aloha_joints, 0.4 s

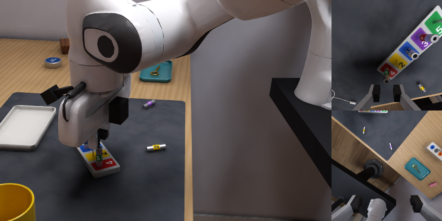R joints 49 -28 -35 138 -6 59 -192, 490 -250 306, 5 20 -98, 52 -84 -15, 80. L joints -16 48 48 95 -41 56 22, 682 93 75, 0 0 -100, -42 -91 0, 22. Camera 627 771 485, -8 -88 -46, -100 8 4
[-0.276, 0.831, 0.830, 1.657, -0.714, 0.981, 0.379, 0.27, 0.856, -0.485, -0.608, 2.415, -0.103, 1.025, -3.345, 1.00]

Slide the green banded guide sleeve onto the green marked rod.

[-0.272, 0.837, 0.826, 1.652, -0.715, 0.981, 0.378, 0.27, 0.856, -0.486, -0.609, 2.416, -0.104, 1.025, -3.345, 1.00]
